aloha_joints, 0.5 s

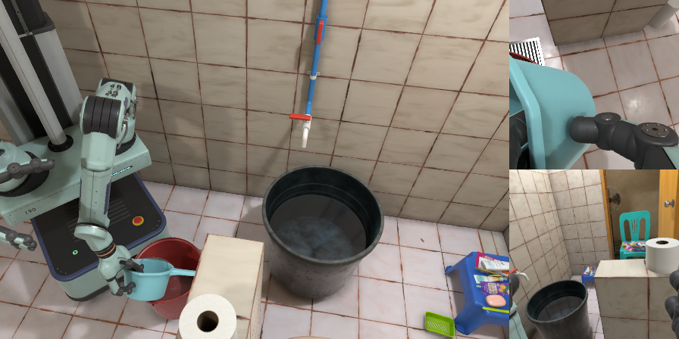R joints -6 0 -11 120 60 61 -33, 559 -105 991, 50 85 -19, 82 -53 -21, 152, tips 0 -92 177, 15 90 178, -15 90 178. L joints -28 64 0 115 85 -36 83, 539 -16 422, 37 6 -93, 55 -82 17, 0, tips 0 -12 158, 15 -34 180, -15 -28 179. Torso joints 203. Camera 1227 -21 1644, -54 40 -74, 58 82 1
[-0.488, 1.112, -0.006, 2.004, 1.475, -0.627, 1.448, 0.00, 0.000, -0.012, 0.158, 0.015, -0.034, 0.180, -0.015, -0.028, 0.179, -0.106, -0.008, -0.184, 2.100, 1.045, 1.064, -0.577, 1.00, 0.000, -0.092, 0.177, 0.015, 0.090, 0.178, -0.015, 0.090, 0.178, 0.203]

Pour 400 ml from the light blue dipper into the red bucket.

[-0.422, 1.080, 0.045, 2.112, 1.222, -0.713, 1.724, 0.00, 0.000, -0.023, 0.150, 0.015, -0.012, 0.174, -0.015, -0.012, 0.174, -0.107, -0.008, -0.184, 2.101, 1.045, 1.063, -0.577, 1.00, 0.000, -0.092, 0.177, 0.015, 0.090, 0.178, -0.015, 0.090, 0.178, 0.203]
